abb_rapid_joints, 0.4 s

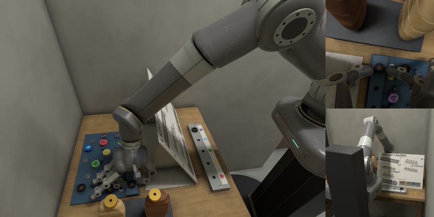R joints -20 54 -16 89 29 48 -53, 665 150 841, 3 23 -97, 95 31 10, 31, tips 0 -28 157, 30 125 157, 0 26 160, -30 123 158. Torso joints 808. Base. Camera 561 451 1451, 2 -77 -64, -100 -5 4
MoveAbsJ [-19.6,54.1,-16.1,89.4,28.7,48.2,-53.4], vmax, fine, tool0;
g_MoveTo 30.7;
Set_thumb [0.0,-27.9,156.8];
Set_index [30.3,124.6,156.7];
Set_middle [0.0,26.1,160.0];
Set_ring [-30.3,123.2,158.3];
Set_torso [807.9];
Set_base [0.0,0.0,0.0];

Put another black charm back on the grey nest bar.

MoveAbsJ [-19.5,54.2,-16.0,89.4,28.9,48.0,-53.6], vmax, fine, tool0;
g_MoveTo 18.6;
Set_thumb [0.0,-22.6,157.7];
Set_middle [0.0,18.2,160.0];
Set_ring [-30.3,124.3,156.3];
